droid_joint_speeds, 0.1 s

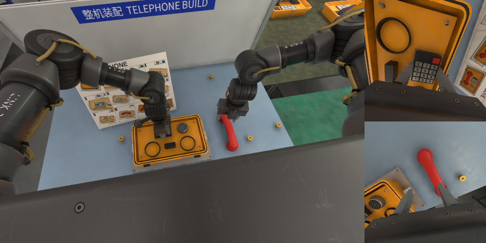R joints 83 38 -116 119 -65 -19 3, 400 -260 932, 0 0 -100, -26 -96 -1, 62. L joints 82 -1 -122 95 -59 -11 -84, 414 31 888, 0 1 -100, 100 0 0, 57. Torso joints 883. Base. Camera 112 -11 1558, 44 -8 -90, -17 -99 0

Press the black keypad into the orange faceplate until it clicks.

[0.00, 0.00, 0.00, 0.00, 0.00, 0.00, 0.00, 0.44, 0.00, 0.00, 0.00, 0.00, 0.00, 0.00, 0.00, 0.58, 0.000, 0.000, 0.000, 0.00]
